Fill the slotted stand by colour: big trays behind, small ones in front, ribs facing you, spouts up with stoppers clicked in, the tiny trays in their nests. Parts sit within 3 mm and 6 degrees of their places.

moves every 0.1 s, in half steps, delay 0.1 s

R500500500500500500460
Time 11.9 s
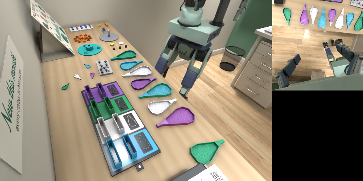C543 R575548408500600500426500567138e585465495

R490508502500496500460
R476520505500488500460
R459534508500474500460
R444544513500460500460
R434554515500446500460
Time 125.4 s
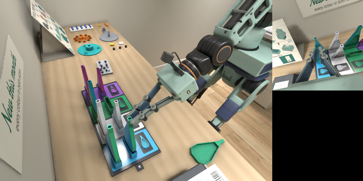C543 R503592320427556461453500588011e607493383

R500524500
R500522500
R500514500
R500510500
hold
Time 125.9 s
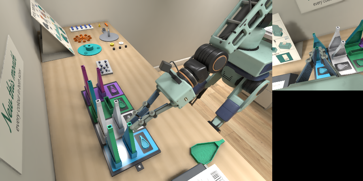C543 R503597320427556461453500588011e605495382

hold
hold
R500500500500500500517
hold
hold
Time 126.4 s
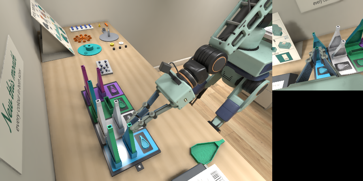C543 R503598320427556461453500588014e604495381

hold
hold
hold
R502496501
R509482504
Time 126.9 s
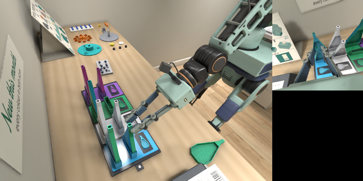C543 R503598320427556461453500588028e604495381

R520464508502498501500
R540456514514490504500
R558460516529480508500
R578486511547466513500
R591512510562452517500
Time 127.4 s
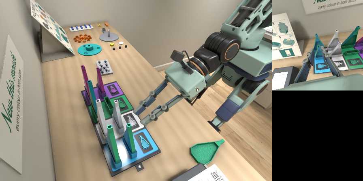C543 R511590322428558461447490584028e614488385

R590524507568444519500
R584524507570442518500
R579526507570438518500
R578526504568434518500
R574524505567432517500
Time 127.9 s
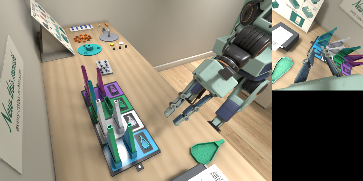C543 R535595325436569465423441525028e634486382

R572524504565432516500
R571524506563430515500
R574524505562426513500
R576526505558424511500
R575526507556424510500
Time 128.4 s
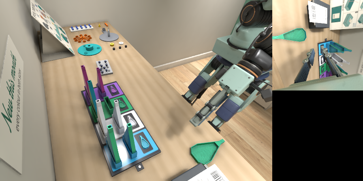C543 R555601326446579471447441439028e642484384

R576526505553424509500
R580526505551422508500
R586530506547422507500
R589530505542426504500
R576534505533440503500
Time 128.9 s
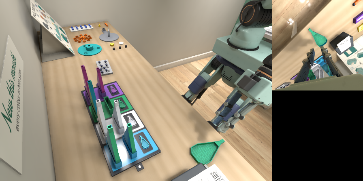C543 R577609328457587477515481403028e641480390

R557536504523458501500
R528534501513478501500
R505528498
R499516497
hold
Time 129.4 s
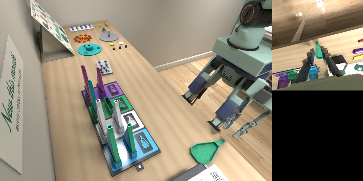C543 R589617329462590480548500412028e641482387

hold
R495520496501500498500
R492540492
R492544494
R493536497
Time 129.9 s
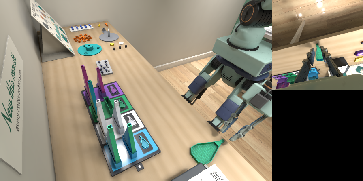C543 R588622328463591480547500412028e640485382

R494528498
R495524496
R498516499
R498508499
hold
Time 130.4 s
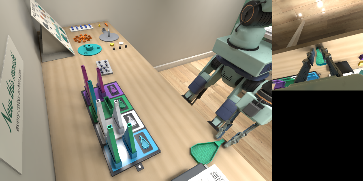C543 R587630327463591480547500412028e641491376

hold
R500500500500500500472
hold
hold
hold
